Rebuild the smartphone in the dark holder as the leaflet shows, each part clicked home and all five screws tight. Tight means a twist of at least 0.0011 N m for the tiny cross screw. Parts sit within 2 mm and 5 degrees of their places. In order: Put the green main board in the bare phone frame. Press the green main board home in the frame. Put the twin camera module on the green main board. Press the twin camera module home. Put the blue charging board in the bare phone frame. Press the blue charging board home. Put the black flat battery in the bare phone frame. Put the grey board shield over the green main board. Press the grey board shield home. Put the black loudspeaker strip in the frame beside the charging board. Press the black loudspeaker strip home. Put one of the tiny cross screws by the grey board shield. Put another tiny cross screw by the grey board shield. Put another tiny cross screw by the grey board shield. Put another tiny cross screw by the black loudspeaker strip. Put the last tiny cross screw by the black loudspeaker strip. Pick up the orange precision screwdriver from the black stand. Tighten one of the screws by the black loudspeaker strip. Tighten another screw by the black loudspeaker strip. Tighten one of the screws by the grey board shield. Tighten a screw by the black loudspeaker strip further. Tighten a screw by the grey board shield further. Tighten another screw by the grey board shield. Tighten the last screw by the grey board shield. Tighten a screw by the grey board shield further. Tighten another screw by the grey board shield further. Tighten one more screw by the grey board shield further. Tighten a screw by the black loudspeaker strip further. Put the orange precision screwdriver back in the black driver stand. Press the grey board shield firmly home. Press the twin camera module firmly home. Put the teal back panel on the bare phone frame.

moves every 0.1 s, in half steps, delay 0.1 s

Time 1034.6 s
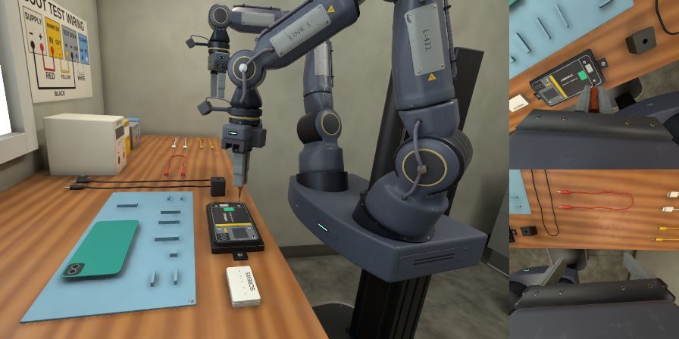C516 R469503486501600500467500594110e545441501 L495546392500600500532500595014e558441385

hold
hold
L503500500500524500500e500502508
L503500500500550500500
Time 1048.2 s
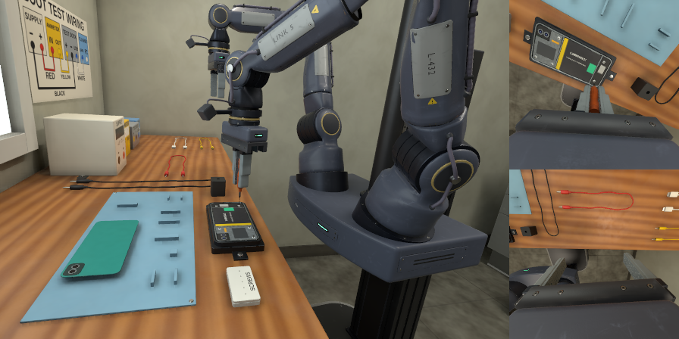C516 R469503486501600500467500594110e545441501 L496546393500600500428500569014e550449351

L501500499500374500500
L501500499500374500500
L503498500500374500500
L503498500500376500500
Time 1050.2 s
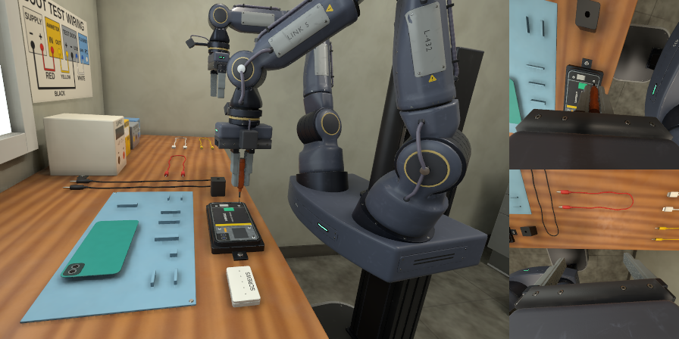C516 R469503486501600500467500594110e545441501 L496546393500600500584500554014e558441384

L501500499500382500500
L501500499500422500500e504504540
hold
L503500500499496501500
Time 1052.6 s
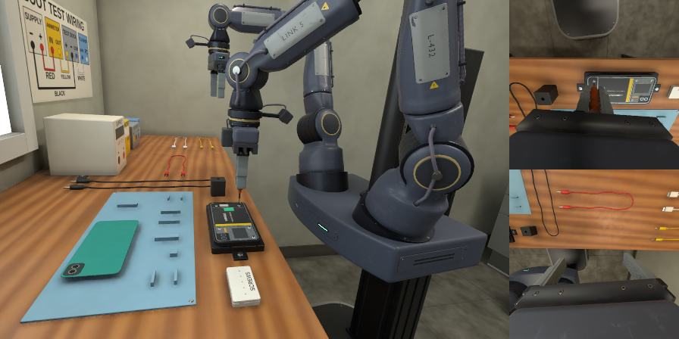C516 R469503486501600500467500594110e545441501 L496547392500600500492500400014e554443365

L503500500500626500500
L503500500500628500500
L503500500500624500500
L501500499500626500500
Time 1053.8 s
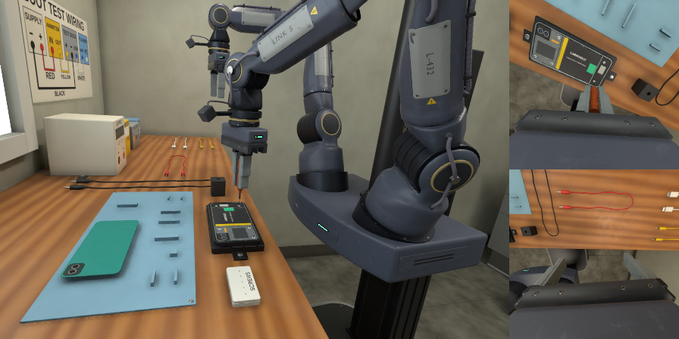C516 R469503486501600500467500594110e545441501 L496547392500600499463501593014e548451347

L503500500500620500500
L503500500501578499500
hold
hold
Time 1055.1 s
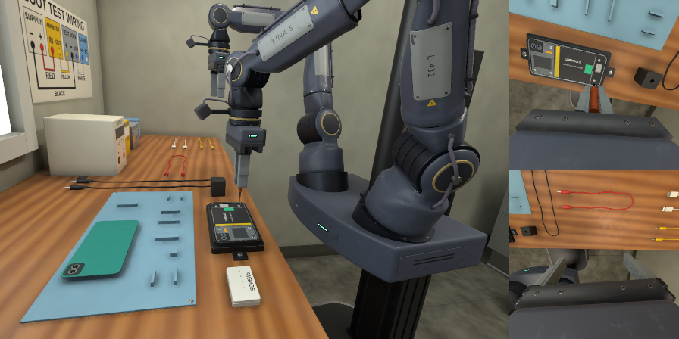C516 R469503486501600500467500594110e545441501 L496546393500600500445500583014e550449350

L501498499499374499500
L503498500500374500500
L501498499500376500500
L504498499500376500500
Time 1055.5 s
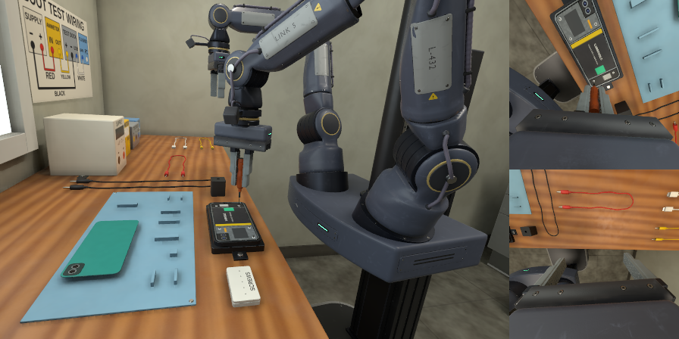C516 R469503486501600500467500594110e545441501 L496546392500600500400500509014e552447356

L503500500500374500500
L503500500500376500500
L503498500500374500500
L501498499500372500500
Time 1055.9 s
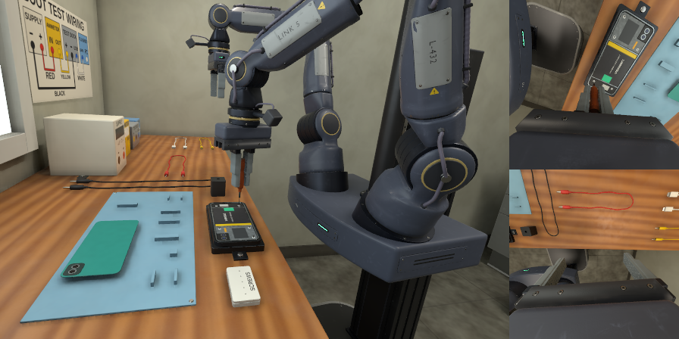C516 R469503486501600500467500594110e545441501 L496546392500600500430500428014e554444361

L501498499500374500500
L503500500500372500500
L503498500500374500500
L503500500500376500500
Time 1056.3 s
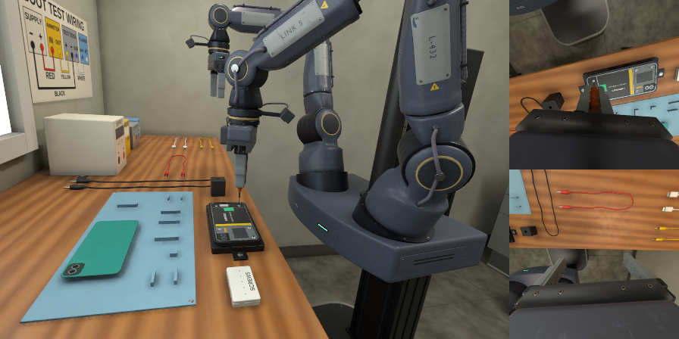C516 R469503486501600500467500594110e545441501 L496546392500600500512500401014e555443367

L501498501500374500500
L501498501500374500500
L503498500499374501500
L501500499499372501500
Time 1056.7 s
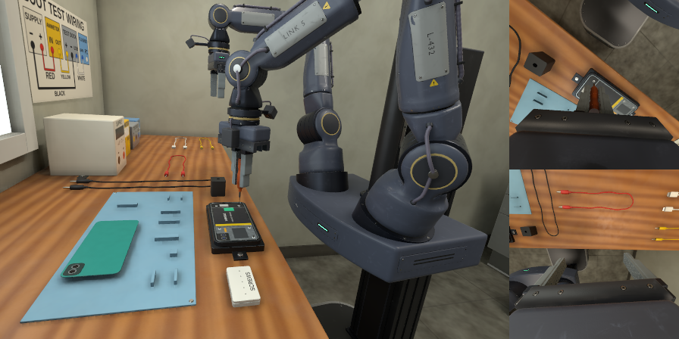C516 R469503486501600500467500594110e545441501 L496546393501600500585500447014e557441374

L501500499500372503500
L501498499501374501500
L503498500500372500500
L503498500500374500500
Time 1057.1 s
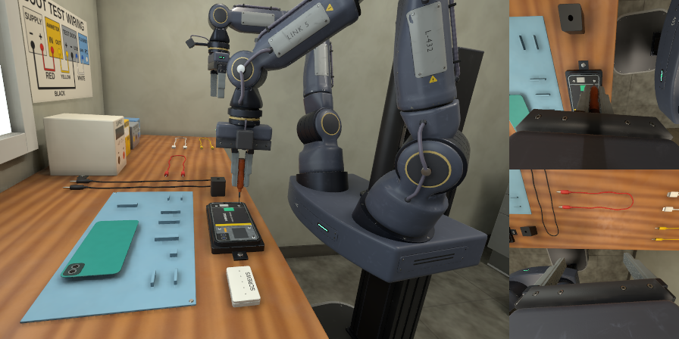C516 R469503486501600500467500594110e545441501 L496546392500600500594500534014e558441382

L503500500500376500500
L501502499500384500500e504504557
L501502499500422500500
hold
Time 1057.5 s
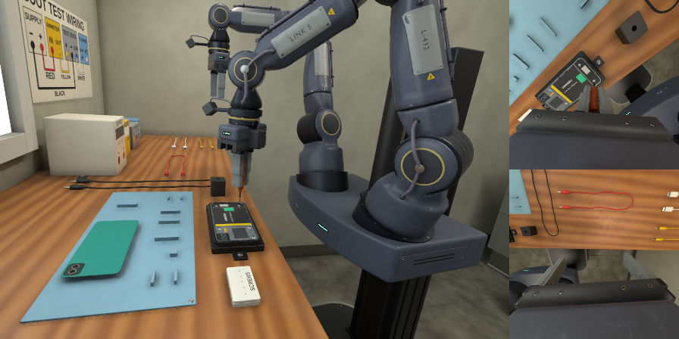C516 R469503486501600500467500594110e545441501 L496546393500600500538500593014e559441392

hold
L501498499500500500500
hold
L503498500
hold
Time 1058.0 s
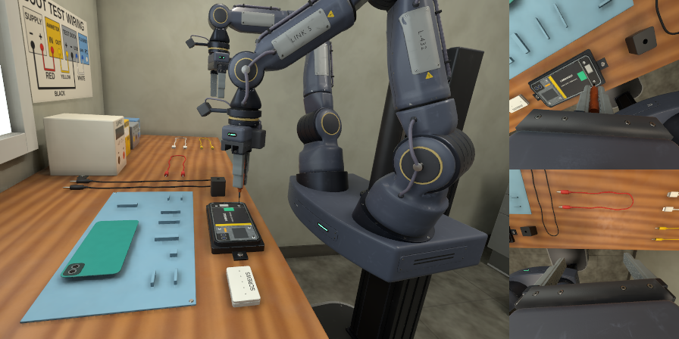C516 R469503486501600500467500594110e545441501 L495546393500600500532500595014e559441392

L504500499e502502510
L503502497500508500500e502504516
L503502500500550500500e497502500
L503502500500594500500
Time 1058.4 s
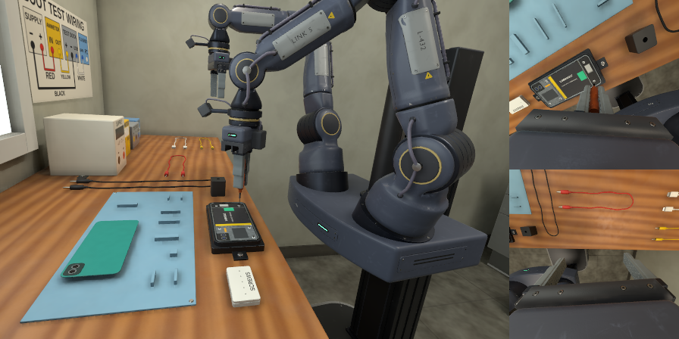C516 R469503486501600500467500594110e545441501 L496546393500600500544500590014e559442393

L501500499500620500500
L503500497500624500500
L503500500501626501500
L503500500501626501500
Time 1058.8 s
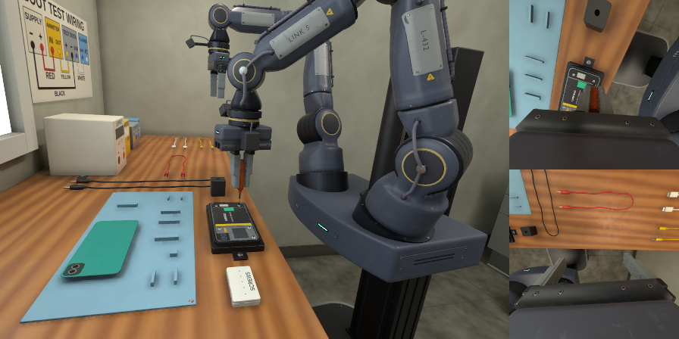C516 R469503486501600500467500594110e545441501 L496547393500600500597500524014e558441384

L503500500500626500500
L503500500500624500500
L501500499500624500500
L501500499500628500500
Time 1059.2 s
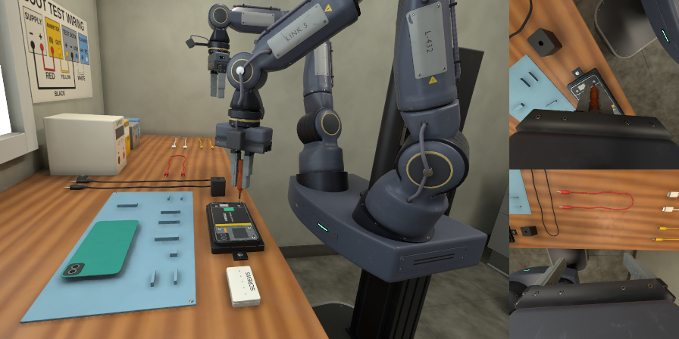C516 R469503486501600500467500594110e545441501 L496547393500600500579500439014e557441375

L501500499500624500500
L501500499500624500500
L501500499500624500500
L501500499500626500500
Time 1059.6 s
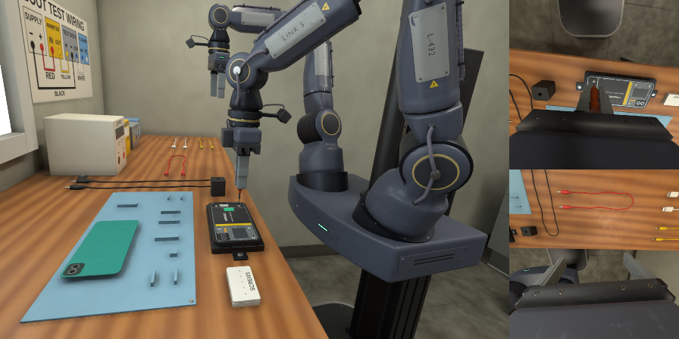C516 R469503486501600500467500594110e545441501 L496547393500600500504500400014e555443368

L501500499500628500500
L503500500500626500500
L503500500500628500500
L503500500500626500500
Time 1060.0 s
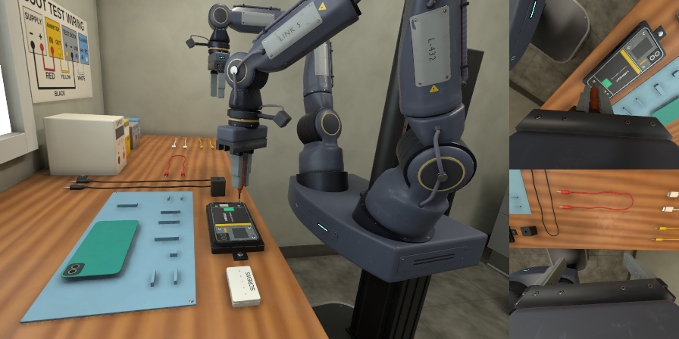C516 R469503486501600500467500594110e545441501 L496547393500600500424500435014e553445361

L503500500500626500500
L501500499500628500500
L501500499500626500500
L503500500500628500500
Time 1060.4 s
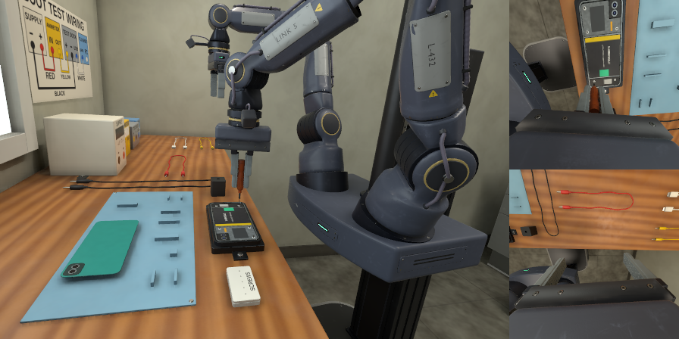C516 R469503486501600500467500594110e545441501 L496547393500600500402500519014e551447355

L503500500501626501500
L503500500501624501500
L503500500500624500500
L503500500500628500500
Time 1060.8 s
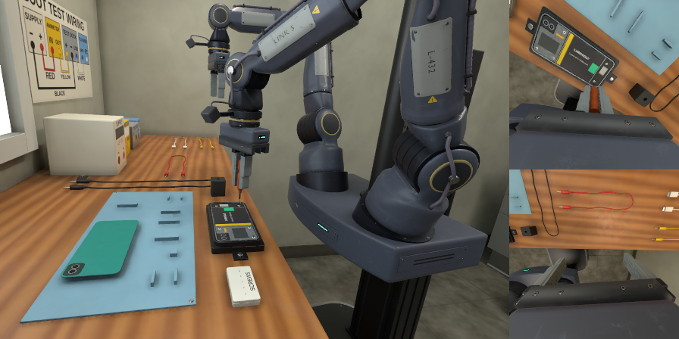C516 R469503486501600500467500594110e545441501 L496547393500600500453500588014e549450349

L503500500500626500500
L503500500500618500500
L503500500500578500500
L500500500500530500500
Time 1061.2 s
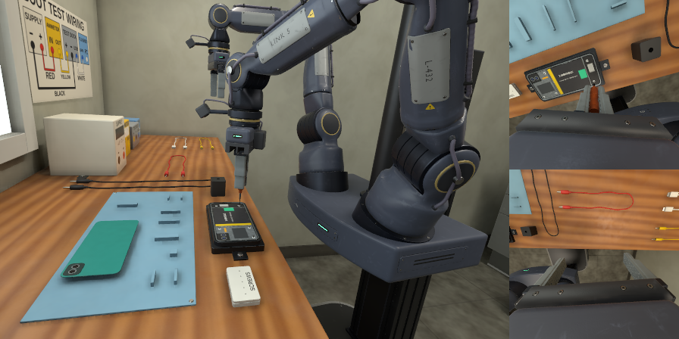C516 R469503486501600500467500594110e545441501 L496547393500600500527500596014e547454344

hold
hold
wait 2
L503496500
L504492499501492501500
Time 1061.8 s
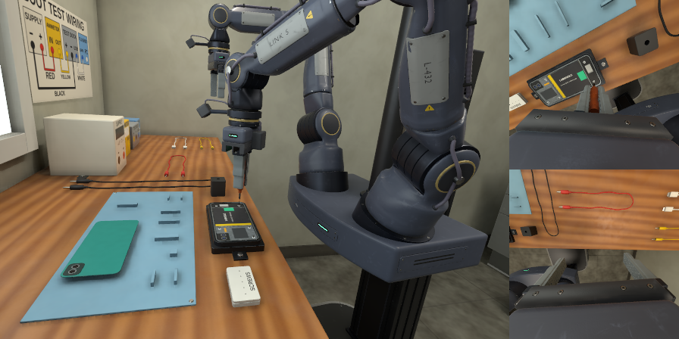C516 R469503486501600500467500594110e545441501 L496546393500600500530500595014e547454344

L504494499501450501500
L501496499500404500500
L500498500500380500500
L500498500500374500500
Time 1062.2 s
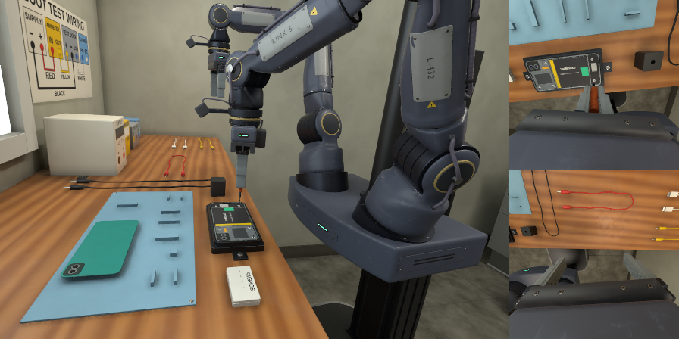C516 R469503486501600500467500594110e545441501 L496546393500600500475500597014e549451348

L503498500500374500500
L503498500500374500500
L503498500500374500500
L501500499500376500500
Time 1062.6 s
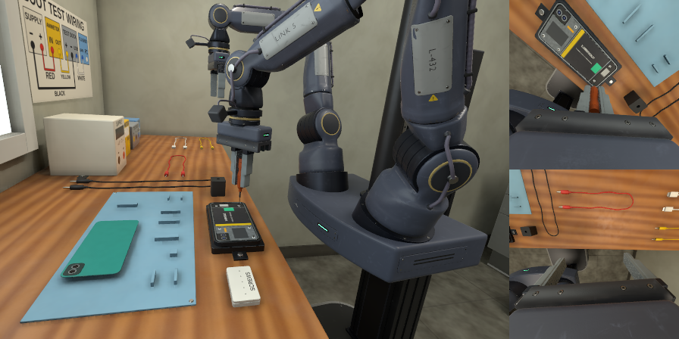C516 R469503486501600500467500594110e545441501 L496546393500600500409500541014e551448353

L501498499500376500500
L501498499500372500500
L503498500500374500500
L503500500500372500500
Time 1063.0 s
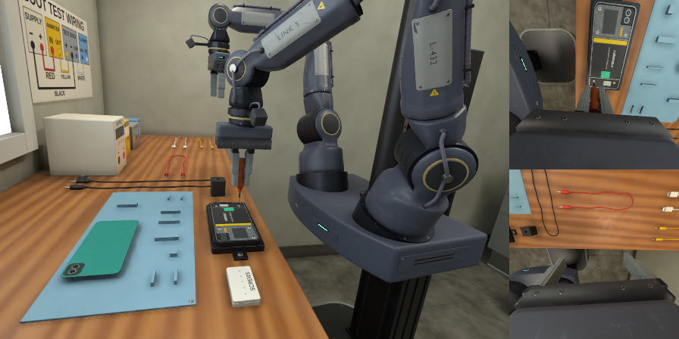C516 R469503486501600500467500594110e545441501 L496546392500600500411500455014e553445359

L503500500500374500500
L503498500500374500500
L501498499500374500500
L501498499500372500500
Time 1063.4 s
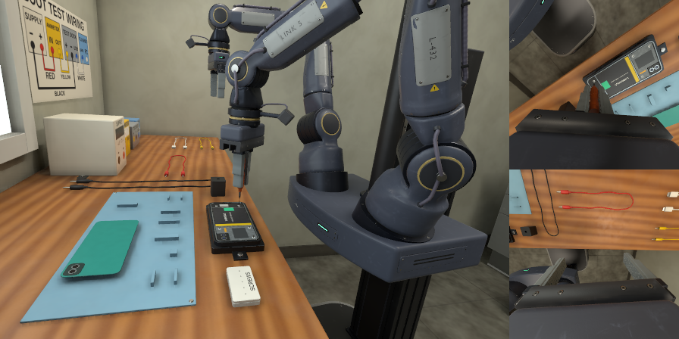C516 R469503486501600500467500594110e545441501 L496546392500600500478500402014e555443364

L503500500500372500500
L503498500500372500500
L503498500500374500500
L503498500501372501500
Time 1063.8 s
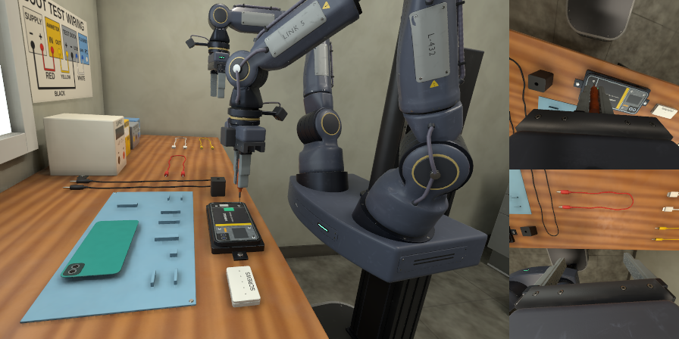C516 R469503486501600500467500594110e545441501 L496546392500600500563500422014e556442371

L503500500501374501500
L503500500500372500500
L501498499500376500500
L501498499500376500500
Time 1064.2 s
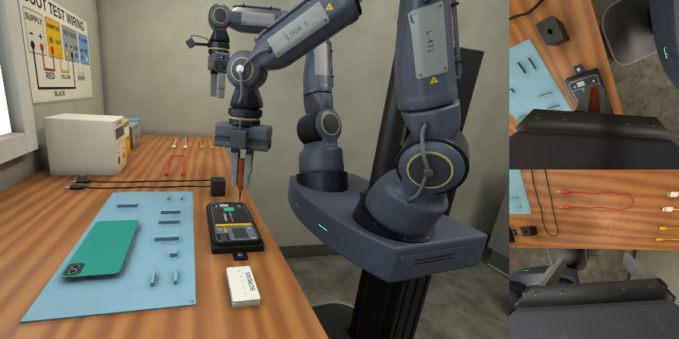C516 R469503486501600500467500594110e545441501 L496546393500600500600500500014e558441378

L503498500500372500500
L503500500500376500500
L503500500499376501500
L501500499500382500500e505506564
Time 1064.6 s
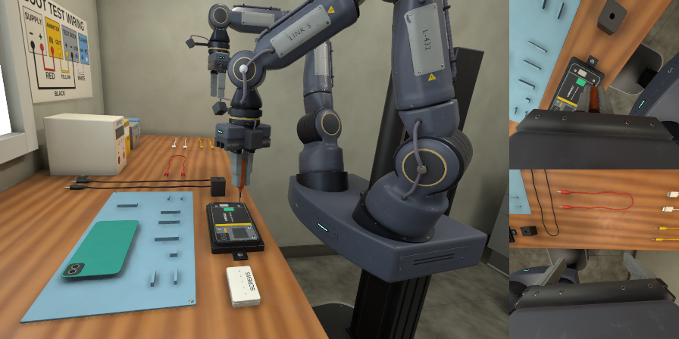C516 R469503486501600500467500594110e545441501 L496546393500600500563500578014e559441387

L501500499500422500500
L500500500500468500500
hold
hold
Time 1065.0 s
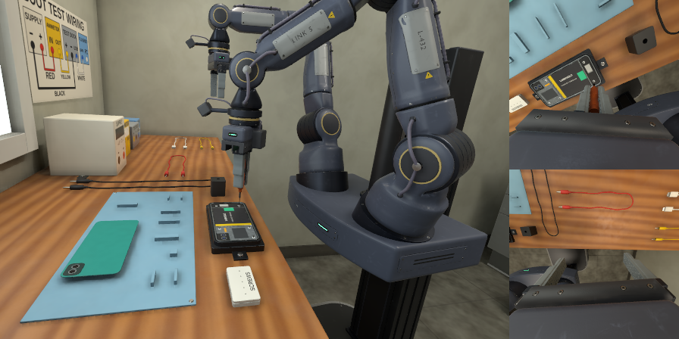C516 R469503486501600500467500594110e545441501 L496546393500600500532500595014e559442394

L504500499
L504502499500510500500
L501502499500550500500
L501502499500594500500
L501500499500618500500
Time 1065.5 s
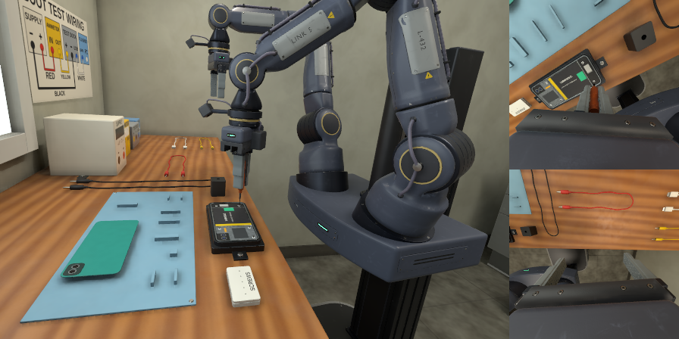C516 R469503486501600500467500594110e545441501 L496547393500600500553500585014e558441390

L503500500501624501500
L503500500501626501500
L503500500500626500500
L503500500500626500500
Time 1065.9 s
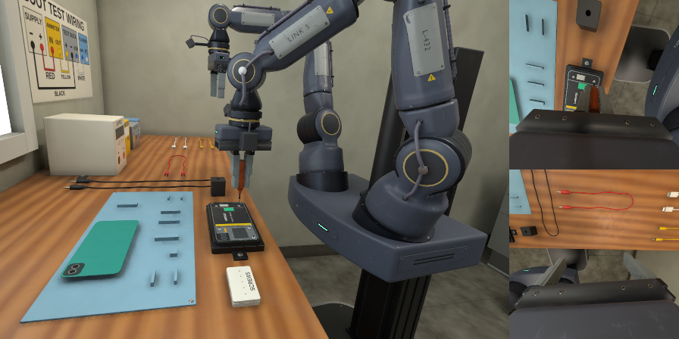C516 R469503486501600500467500594110e545441501 L496547393500600500599500513014e557441380

L503500500500626500500
L503500497500626500500
L501500499500624500500
L501500499500624500500
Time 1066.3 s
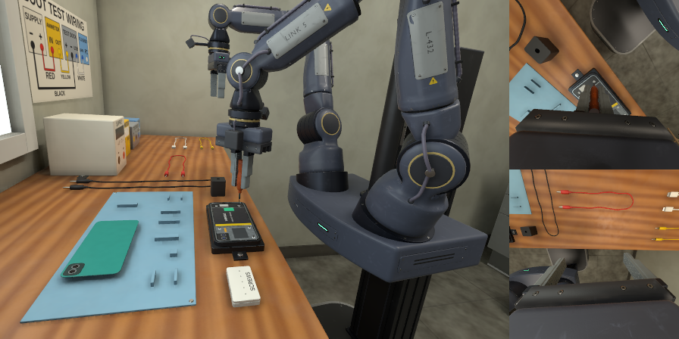C516 R469503486501600500467500594110e545441501 L496547393500600500572500430014e556442372

L501500499500624500500
L501500499500626500500
L501500499500624500500
L501500499500626500500
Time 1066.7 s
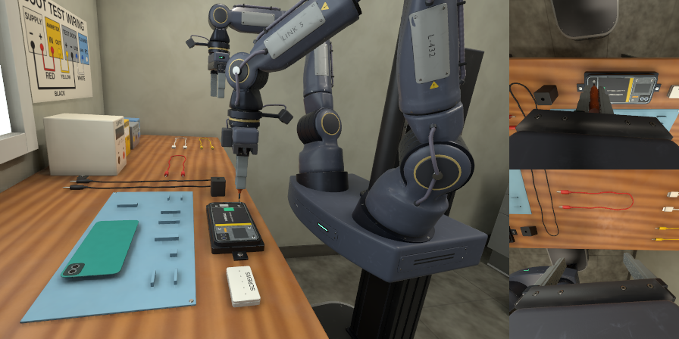C516 R469503486501600500467500594110e545441501 L496547393500600500491500400014e554443365

L503500500500624500500
L503500500500626500500
L503500500500626500500
L503500500500626500500
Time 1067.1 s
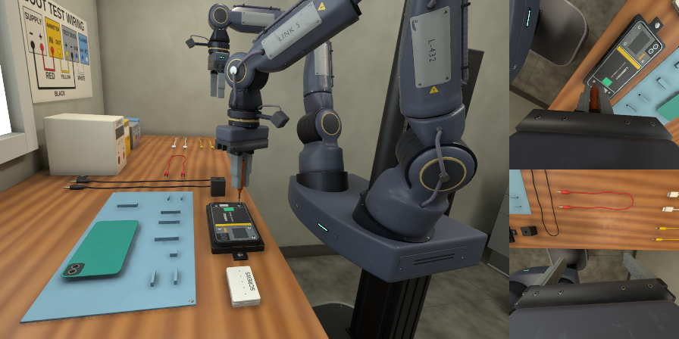C516 R469503486501600500467500594110e545441501 L496547393500600500417500444014e552445359

L503500500499626501500
L501500499500626500500
L501500499500626500500
L501500499500628500500
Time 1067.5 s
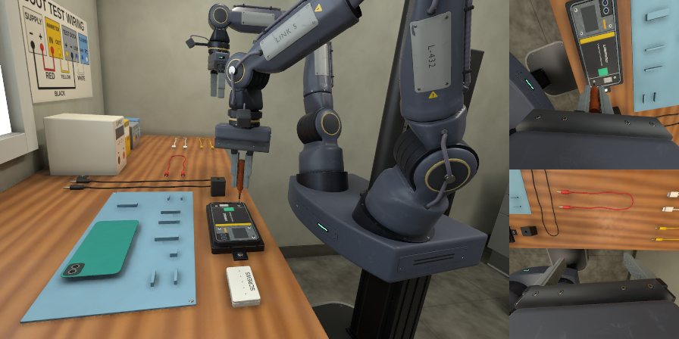C516 R469503486501600500467500594110e545441501 L496547393500600500404500529014e550448353

L503500500500628500500
L503500500500626500500
L503500500500626500500
L503500500500628500500
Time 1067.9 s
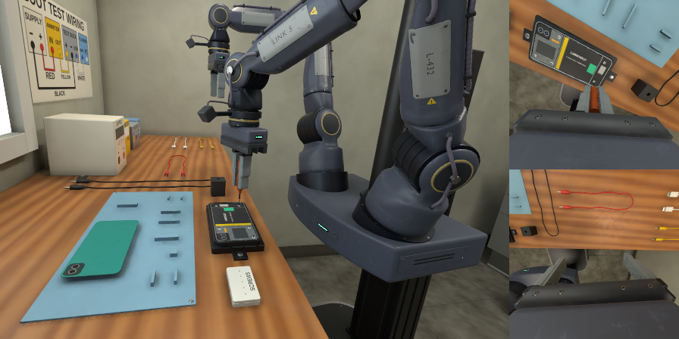C516 R469503486501600500467500594110e545441501 L496547393500600500463500593014e548451347

L503500500500620500500
L503500500500576500500
L503500500500532500500
hold
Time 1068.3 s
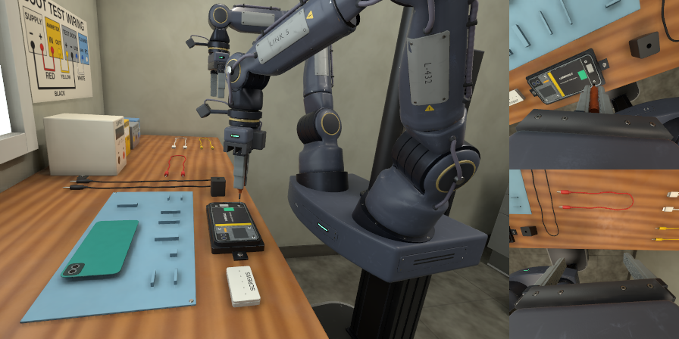C516 R469503486501600500467500594110e545441501 L496547393500600500529500596014e546454343

hold
L501496499
L501492499500490500500
L501492499501450501500
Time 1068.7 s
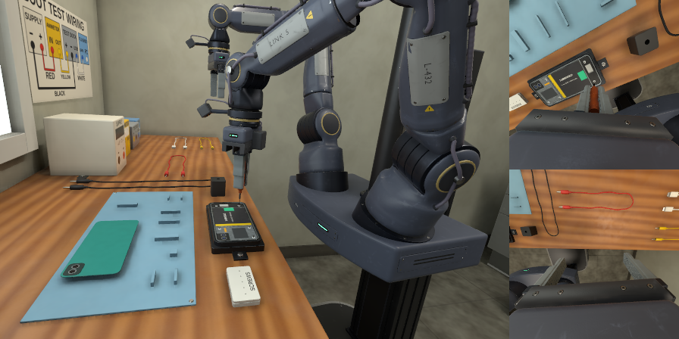C516 R469503486501600500467500594110e545441501 L496546392500600500528500596014e547454344

L503496500501404501500
L503498500500380500500
L501498501500374500500
L501498499500374500500
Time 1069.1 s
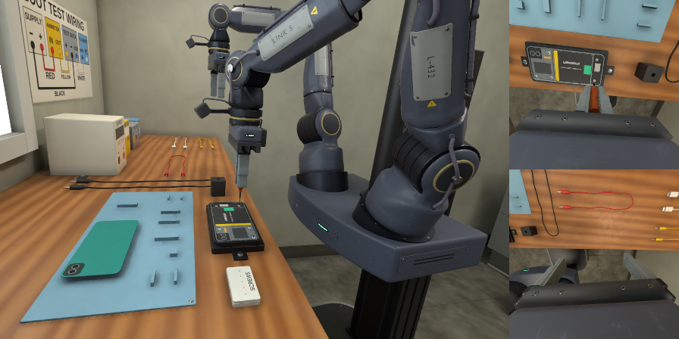C516 R469503486501600500467500594110e545441501 L496546393500600500455500589014e549450348

L501498499500374500500
L501498499500376500500
L501500499500376500500
L503500500500372500500
